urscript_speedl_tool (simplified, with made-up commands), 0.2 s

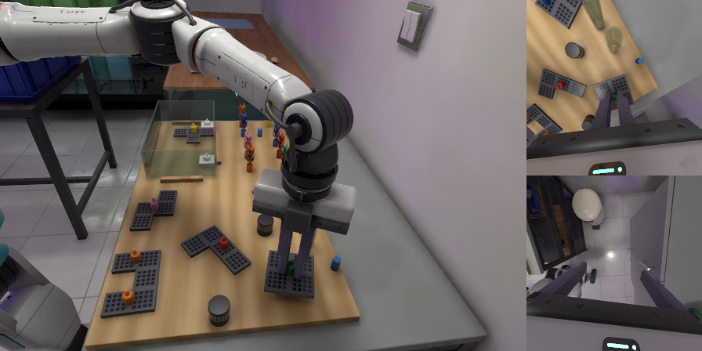R -98 254 -207, 0 100 0, -8 0 -100, 128. L 71 408 312, 0 100 0, 96 0 -29, 15. Base. Camera 486, 4 59 80, 100 -6 0

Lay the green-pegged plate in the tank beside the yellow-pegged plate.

right: speedl(in_tool([0.000, 0.000, 0.000, 0.00, 0.00, 0.00]), a=5)
right: rq_move(0)
left: speedl(in_tool([0.080, -0.094, -0.143, 0.00, 0.01, -0.05]), a=5)
left: rq_move(255)
set_base([0.000, 0.000, 0.00])
